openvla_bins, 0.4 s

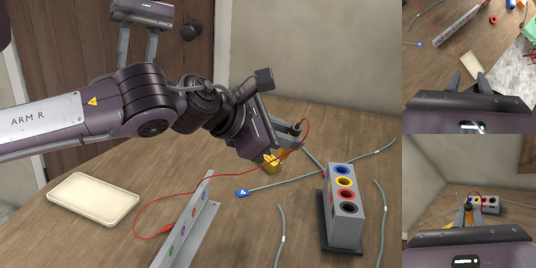R 151 5 692, 80 22 55, 20 77 -61, 17. L -124 -130 788, -15 99 8, -90 -10 -42, 40. Base. Camera 578, 0 -84 -53

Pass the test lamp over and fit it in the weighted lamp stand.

186 144 115 79 147 116 0 128 128 128 128 128 128 92 128 128 128
